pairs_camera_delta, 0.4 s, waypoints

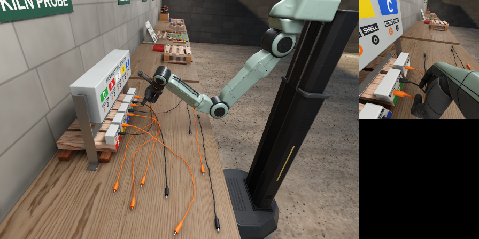R -205 -91 1121, -53 75 38, 14 -37 92, 10, tips 22 36 128, 23 77 131, 8 52 90, -13 49 80. Base. Camera 622, 6 -84 -53

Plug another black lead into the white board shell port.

position x=+55 y=-65 z=+114 rotation rx=+0.2 ry=+17.8 rz=+9.5 thumb thumb_x=+0 thumb_y=+0 thumb_z=+0 index index_x=+0 index_y=-1 index_z=+0 middle middle_x=+0 middle_y=+0 middle_z=+0 ring ring_x=+0 ring_y=+0 ring_z=+0 | base forward=+0 left=+0 turn_left=+0.0
